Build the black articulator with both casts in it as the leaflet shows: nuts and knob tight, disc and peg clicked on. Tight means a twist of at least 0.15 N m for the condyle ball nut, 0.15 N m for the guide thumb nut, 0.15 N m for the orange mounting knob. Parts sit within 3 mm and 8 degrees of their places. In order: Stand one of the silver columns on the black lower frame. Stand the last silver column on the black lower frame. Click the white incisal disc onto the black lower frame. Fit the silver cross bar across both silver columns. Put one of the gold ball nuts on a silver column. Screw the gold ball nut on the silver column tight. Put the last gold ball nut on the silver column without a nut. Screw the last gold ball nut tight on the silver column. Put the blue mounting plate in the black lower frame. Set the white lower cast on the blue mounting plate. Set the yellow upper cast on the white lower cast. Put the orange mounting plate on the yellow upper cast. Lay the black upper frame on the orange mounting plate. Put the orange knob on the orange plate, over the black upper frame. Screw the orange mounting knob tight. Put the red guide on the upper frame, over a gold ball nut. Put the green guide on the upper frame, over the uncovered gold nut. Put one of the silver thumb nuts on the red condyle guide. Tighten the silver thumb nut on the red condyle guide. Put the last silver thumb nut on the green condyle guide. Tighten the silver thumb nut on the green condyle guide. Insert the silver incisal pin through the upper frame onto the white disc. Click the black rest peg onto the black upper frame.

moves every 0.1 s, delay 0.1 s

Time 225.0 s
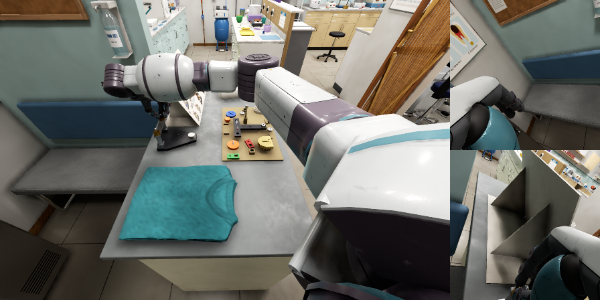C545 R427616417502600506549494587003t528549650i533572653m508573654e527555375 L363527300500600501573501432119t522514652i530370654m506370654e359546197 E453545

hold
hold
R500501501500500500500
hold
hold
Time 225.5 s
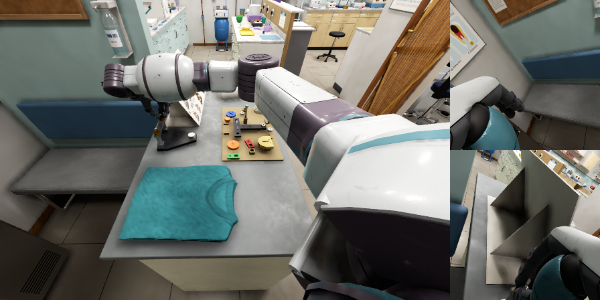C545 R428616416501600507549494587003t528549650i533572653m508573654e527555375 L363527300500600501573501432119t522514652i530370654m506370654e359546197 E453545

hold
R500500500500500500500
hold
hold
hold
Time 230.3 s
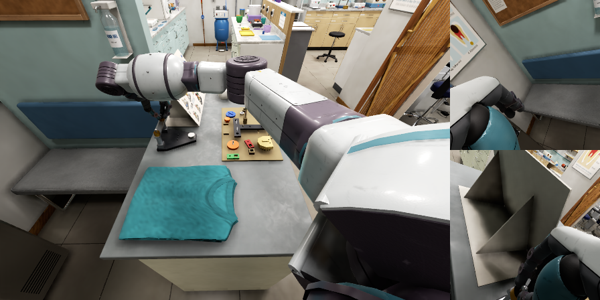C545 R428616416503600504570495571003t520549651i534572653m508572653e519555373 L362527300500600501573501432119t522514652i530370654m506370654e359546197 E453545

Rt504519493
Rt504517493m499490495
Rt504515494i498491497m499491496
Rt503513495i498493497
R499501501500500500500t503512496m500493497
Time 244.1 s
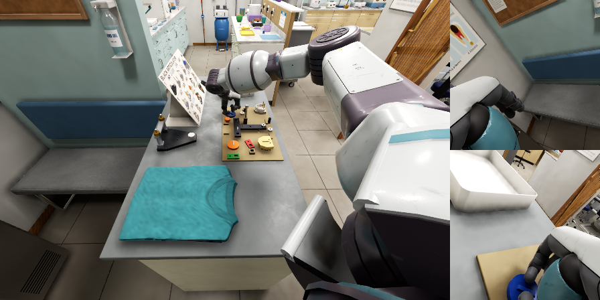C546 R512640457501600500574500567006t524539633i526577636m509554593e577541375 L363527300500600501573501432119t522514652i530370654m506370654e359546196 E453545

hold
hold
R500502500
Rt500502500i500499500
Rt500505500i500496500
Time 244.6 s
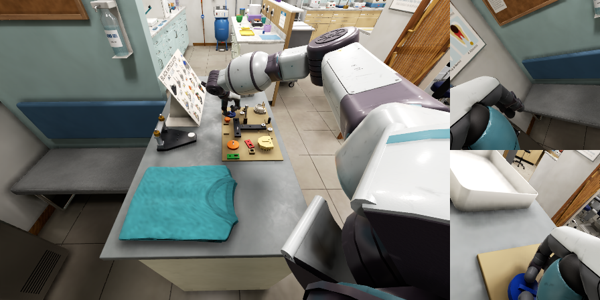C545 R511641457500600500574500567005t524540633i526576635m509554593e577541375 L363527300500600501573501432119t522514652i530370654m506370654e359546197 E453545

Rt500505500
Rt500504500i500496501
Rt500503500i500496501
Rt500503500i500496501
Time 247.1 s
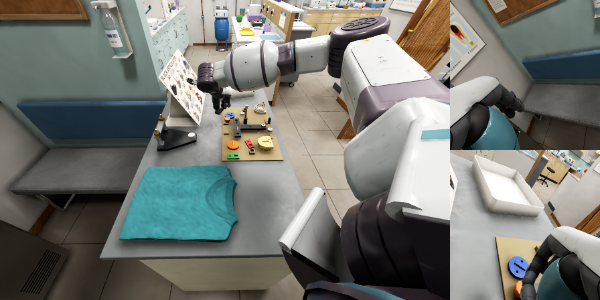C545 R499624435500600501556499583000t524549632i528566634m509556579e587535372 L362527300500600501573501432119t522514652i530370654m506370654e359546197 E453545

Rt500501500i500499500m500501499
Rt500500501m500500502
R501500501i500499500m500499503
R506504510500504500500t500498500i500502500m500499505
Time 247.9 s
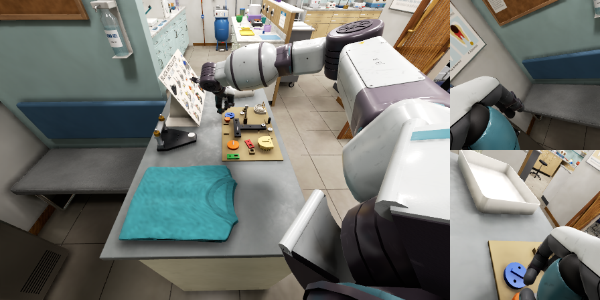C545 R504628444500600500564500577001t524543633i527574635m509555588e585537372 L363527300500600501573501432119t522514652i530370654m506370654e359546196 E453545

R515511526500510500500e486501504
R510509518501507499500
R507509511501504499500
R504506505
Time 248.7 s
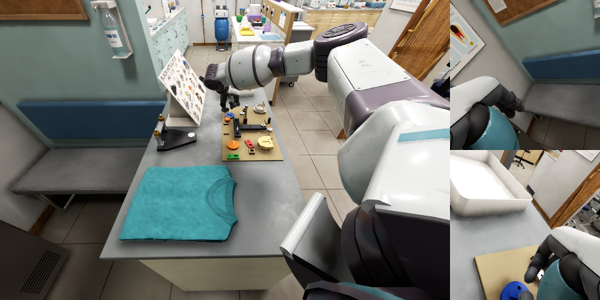C545 R510634454500600500574500567005t524540633i526576635m509554593e579538374 L362528300500600501573501432119t522514652i530370654m506370654e359546196 E453545

R499510500
R499519500
R499522500
R499515501
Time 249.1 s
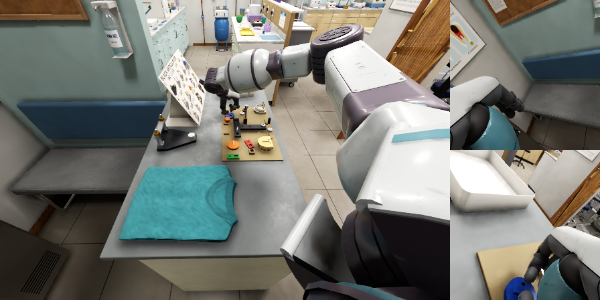C545 R510638454500600500574500567005t524540633i526576635m509554593e578540375 L362528300500600501573501432119t522514652i530370654m506370654e359546197 E453545

R500508501
hold
hold
hold
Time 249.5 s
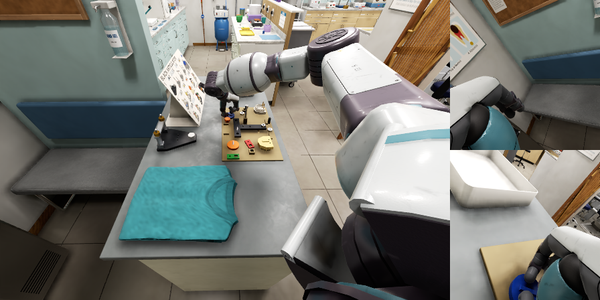C545 R509641454500600500574500567004t524540633i526576635m509554593e577542375 L362528300500600501573501432119t522514652i530370654m506370654e359546197 E453545

hold
Rt500505500i500497501
Rt500507500i500496501
Ri500496501
Rt500504500i501495500
Rt500498500i500495500
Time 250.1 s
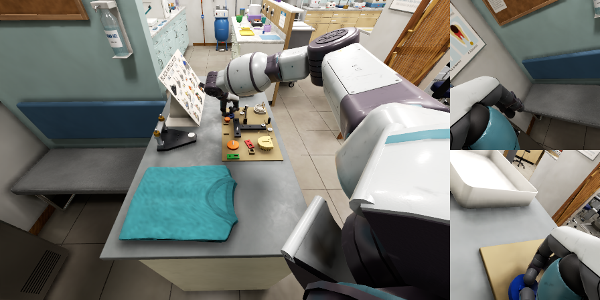C545 R510641454500600500574500567000t524545633i527572635m509554593e577542375 L362528300500600501573501432119t522514652i530370654m506370654e359546197 E453545

Ri500495500
Rt500500499i500499500
Rt500504499i500499499m500500498
Rt501506498i501498498m500499496
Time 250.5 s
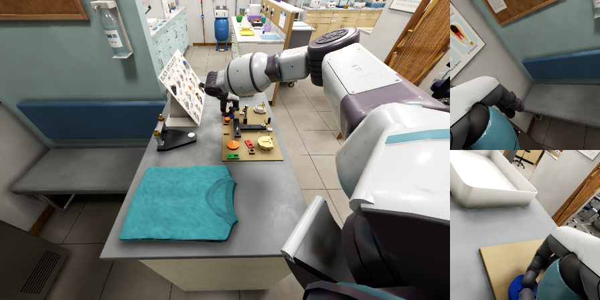C545 R510641454500600500574500567000t524544633i527568635m509554593e577542375 L362528300500600501573501432119t522514652i530370654m506370654e359546196 E453545

hold
Ri501496498m500500496
Rm500500496
Rm500500496
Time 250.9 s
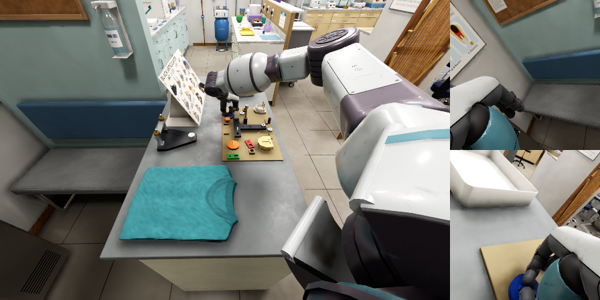C545 R510641454500600500574500567000t524546633i528569635m509553589e577542375 L362528300500600501573501432119t522514652i530370654m506370654e359546197 E453545

Rm500500496
hold
Rm500500496
R500499500
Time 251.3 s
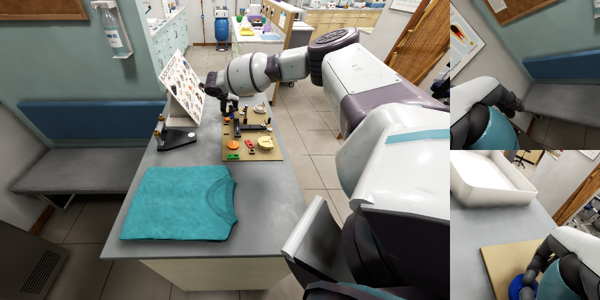C545 R510641454500600500574500567000t524546633i528569635m509553583e577542375 L362528300500600501573501432119t522514652i530370654m506370654e359546197 E453545

R500497500
R500493500m500501498
R500489500
R500482500e504492499
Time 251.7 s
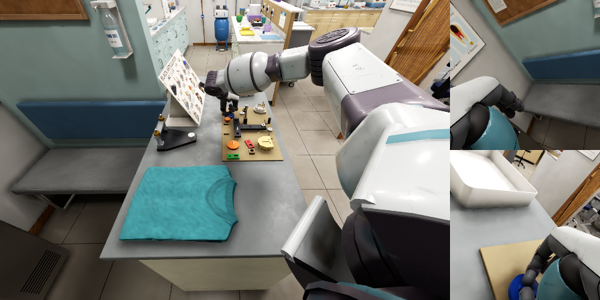C546 R510640454500600500574500567000t524546633i528569635m509554580e577541374 L362528300500600501573501432119t522514652i530370654m506370654e359546196 E453545

R499475497500499500500t500505498m500502499e507489498
R493470487501496500500e511487497
R486470475501493500500
R478480462500489500500
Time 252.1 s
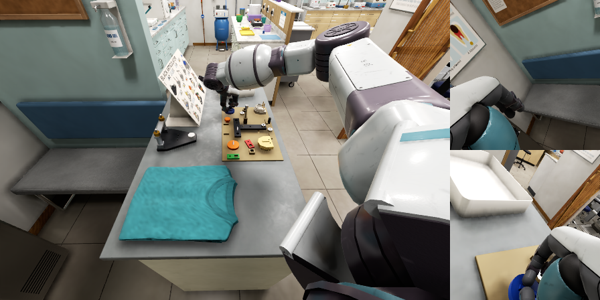C546 R509631452500600500572500569000t524546633i528569635m509556579e581537374 L362527300500600501573501432119t522514652i530370654m506370654e359546196 E453545

R474488455499487500500
R470497451499485500500e506497498
R469502451500485500500e503498499
R464504454500485500500e493498502
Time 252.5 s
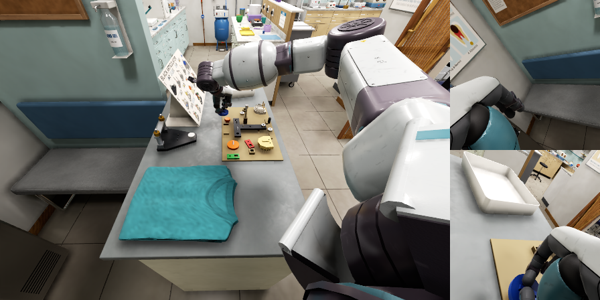C545 R499625435500600501560499580000t524546633i528569635m509556578e586535372 L363527300500600501573500432119t522514652i530370654m506370654e359546197 E453545

R460504458499485500500e486498504
R455503463499484500500e478497506
R451503468499484501500e472497507
R448503475499485501500e467497507
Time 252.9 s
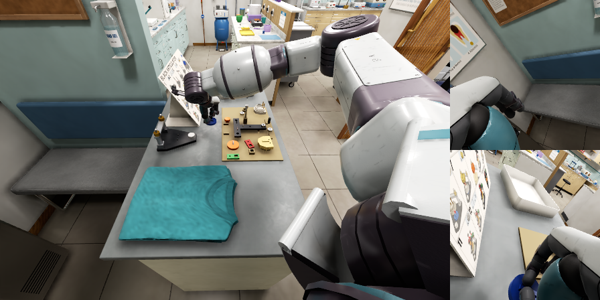C545 R484626418500600501541499591000t524546633i528569635m509556578e580534374 L363527300500600501573501432119t522514652i530370654m506370654e359546197 E453545

R446501480499485501500e464495506
R446503484500485501500
R449508485500485500500
R455510489500487500500
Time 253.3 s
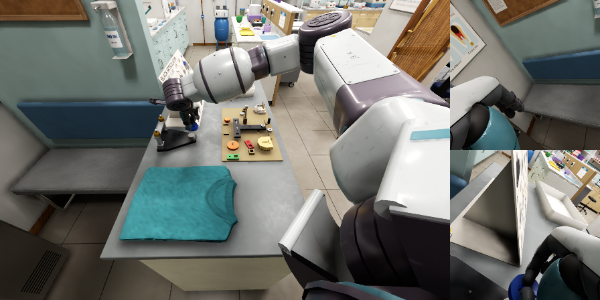C545 R462628409499600501521499598000t524546633i528569635m509556578e566534377 L362528300500600501573501432119t522514652i530370654m506370654e359546196 E453545

R463510492500490501500e473503503
R477514495500494501500e481504502
R488515497e488505501
R495507500e495502500
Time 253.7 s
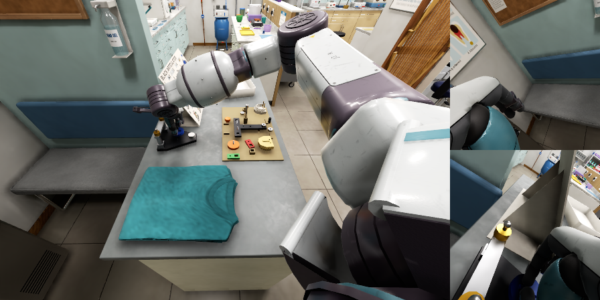C545 R447631405500600500506500600000t524546633i528569635m509556578e554534377 L363527300500600501573500432119t522514652i530370654m506370654e359546197 E453545

hold
hold
R500500500
hold
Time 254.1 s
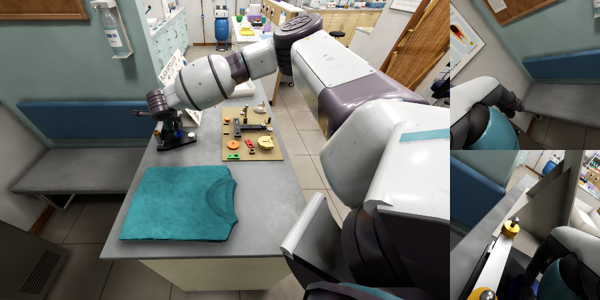C545 R446633405499600501506499600000t524546633i528569635m509556578e552535378 L363527300500600501573501432119t522514652i530370654m506370654e359546197 E453545

hold
hold
R501502500500499500500
R501505501501498500500
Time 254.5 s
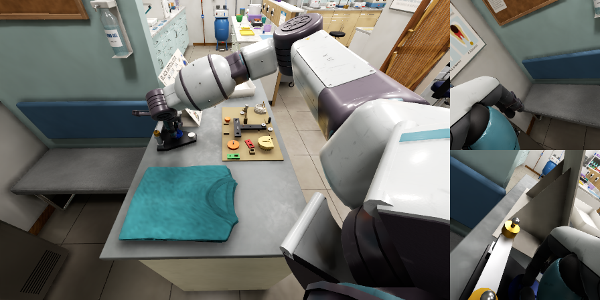C545 R446633405499600501506499600000t524546633i528569635m509556578e552535377 L363527300500600501573501432119t522514652i530370654m506370654e359546196 E453545

R501506501501498500500
R500504501
R500503500
hold
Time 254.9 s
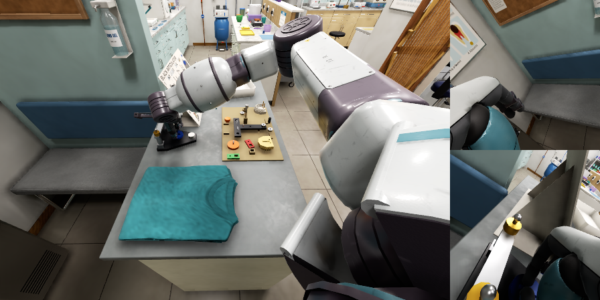C545 R446635405499600502504499600000t524546633i528569635m509556578e553536377 L363527300500600501573501432119t522514652i530370654m506370654e359546196 E453545

R500503500
R499504500
R500506500
R500506500
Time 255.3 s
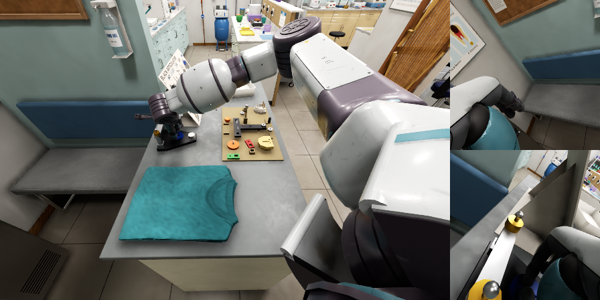C545 R446637405499600501504499600000t524546633i528569635m509556578e552537378 L363527300500600501573501432119t522514652i530370654m506370654e359546197 E453545

R500505500
R500503500
hold
hold
Rt501504498i500496498
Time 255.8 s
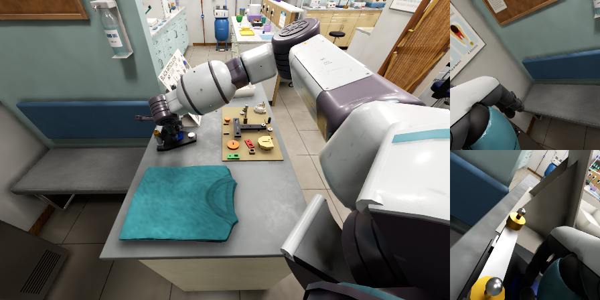C545 R446638405499600502504498600000t524546633i528569635m509556578e552538378 L363527300500600501573501432119t522514652i530370654m506370654e359546197 E453545

Rt500501499i500499499
Rt500499500i500501500
hold
Rt500499500i500501500
Rt500498500i500502500
Rt500496500i500504500
Rt500492501i499508501m500499504
Rt500492501i498508501m500499507
Rt500493501i498507501m500500507
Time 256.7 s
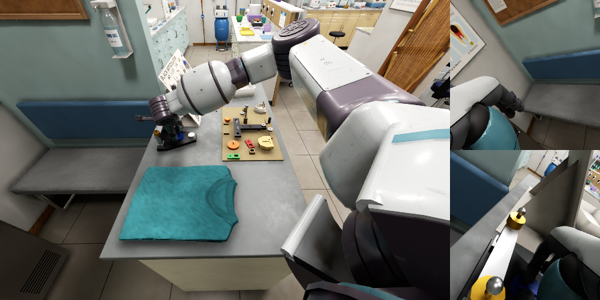C545 R446638405499600502504499600004t524541633i527575635m509555581e552538378 L363527300500600501573501432119t522514652i530370654m506370654e359546197 E453545

Rm500500508
Rt500499501m500499508
Rt501502500i500499500
R500501500t501505499i501497499m500499500
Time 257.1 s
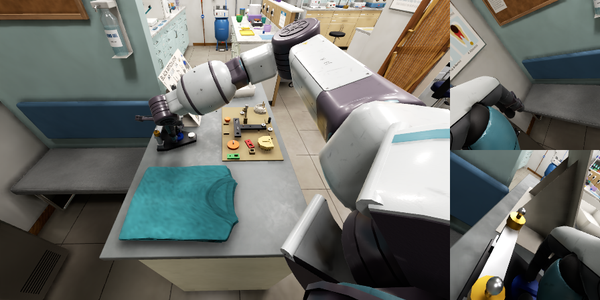C545 R446638405499600502504498600009t524537633i526579635m509554591e552538378 L363527300500600501573501432119t522514652i530370654m506370654e359546197 E453545

Rt501506498i501495498m500499496
hold
R500499500i500498500m500500496
R500493500m500500496
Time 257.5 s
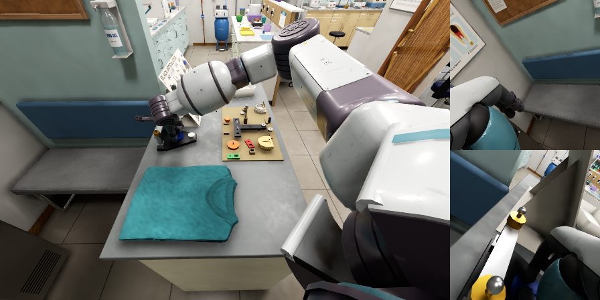C545 R446639405499600501504499600001t525543631i527574633m509553588e552538378 L363527300500600501573501432119t522514652i530370654m506370654e359546196 E453545

R500486500t499496502i499502502m500501505e502491499
R500482500t499496502
R500482500
R500490499
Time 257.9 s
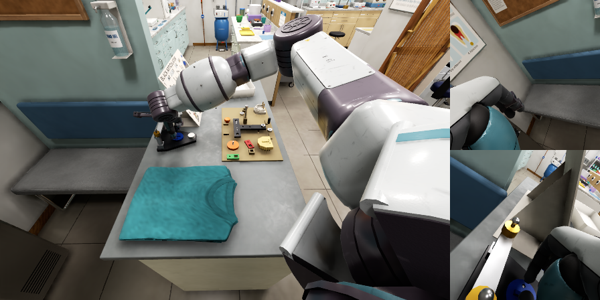C545 R446634405499600502504498600005t524540633i526576635m509554592e553536378 L362528300500600501573501432119t522514652i530370654m506370654e359546196 E453545

hold
hold
hold
hold
Rt500499501i500502502
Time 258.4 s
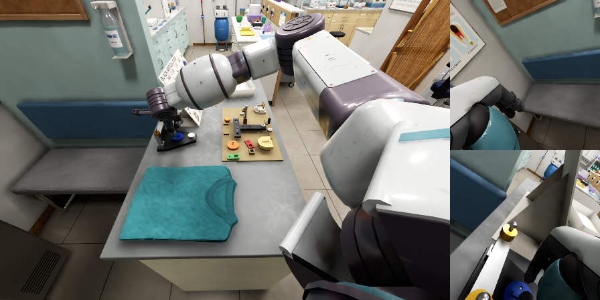C545 R446632405499600502504499600005t524540633i526576635m509554593e554535377 L362528300500600501573501432119t522514652i530370654m506370654e359546196 E453545

Rt501494508i499511512m499502509
Rt501476518i500530519m498512536
Rt500460518i504543515m499546556
Rt498461510i507535505m501563548
Rt497472501i507518500m502555522
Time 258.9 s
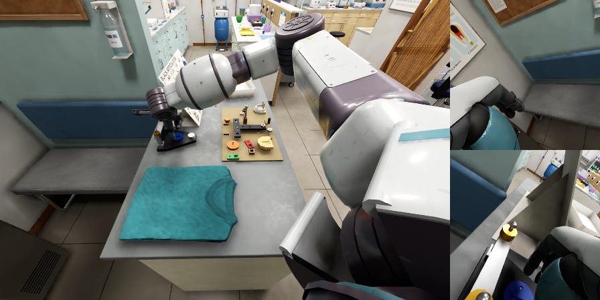C545 R446632405499600502504499600053t525515651i526608655m507568632e553535378 L362528300500600501573501432119t522514652i530370654m506370654e359546196 E453545

Rm501526504
Rt499494499i502502500m501516500
Rt499497499i501503499
hold
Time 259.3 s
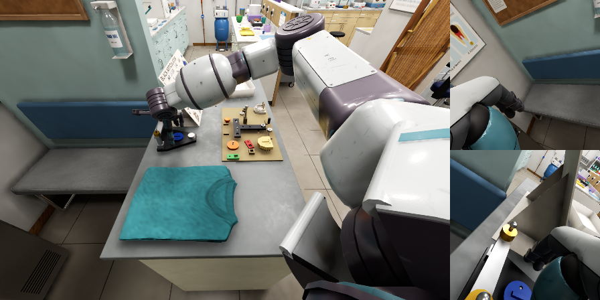C545 R446632405499600502504499600117t522488652i533627655m509624655e553535378 L362528300500600501573501432119t522514652i530370654m506370654e359546196 E453545

R500492500t500507501i500497500m500494499
R500477500t500511501i500493500m500489499
R501460500t500513501i500491500m500489500e508481498
R503449500t500511500i500493499m500491500
